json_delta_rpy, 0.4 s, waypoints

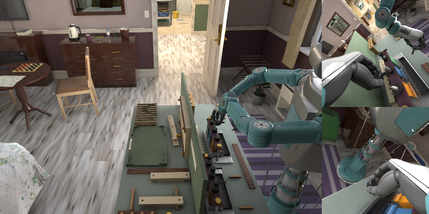R 369 -209 97, 3 -4 -100, -71 70 -5, 22, tips 15 27 124, 21 63 125, 4 64 126. L 500 -30 247, 3 1 -100, -50 87 -1, 22, tips 15 -27 124, 21 -63 125, 4 -65 125. Base. Camera 520 1109 1050, 24 -81 -54, -96 -28 -2

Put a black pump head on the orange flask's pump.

{"right": {"position": {"x": -0.1, "y": -0.2, "z": 0.0}, "grip": 0.07, "thumb": {"thumb_x": 0.0, "thumb_y": 5.5, "thumb_z": -1.1}, "index": {"index_x": -0.2, "index_y": -1.9, "index_z": -0.6}, "middle": {"middle_x": 0.1, "middle_y": -3.4, "middle_z": -1.1}}, "left": {"position": {"x": -6.6, "y": 7.8, "z": -9.1}, "rotation": {"roll": 0.0, "pitch": 0.0, "yaw": 0.5}, "grip": 0.07, "thumb": {"thumb_x": 0.7, "thumb_y": -5.7, "thumb_z": -1.1}, "index": {"index_x": -0.2, "index_y": 3.5, "index_z": -0.9}, "middle": {"middle_x": 0.2, "middle_y": 2.7, "middle_z": -0.7}}, "base": {"forward": 0.0, "left": 0.2, "turn_left": 0.0}}
